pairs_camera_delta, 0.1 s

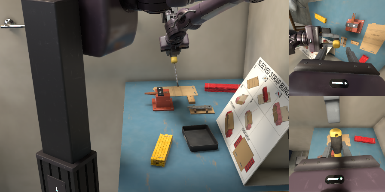R 119 -183 1588, 3 28 96, 99 -13 0, 33. L 110 -265 1609, 12 97 -22, 2 22 98, 62. Base. Camera 707, -2 -92 -40

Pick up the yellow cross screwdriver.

R: position x=+0 y=+0 z=+0 grip=-32 | L: position x=+2 y=+13 z=-4 | base forward=+0 left=+0 turn_left=+0.0
